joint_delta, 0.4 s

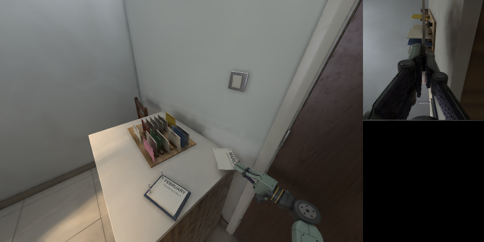R joints 102 42 -74 102 124 -68 22, 692 -179 50, 64 77 -1, 0 -1 -100, 3. Torso joints 618. Base. Camera 245 18 552, 85 17 -50, 20 -98 0

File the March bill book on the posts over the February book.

R494514515514508509523497
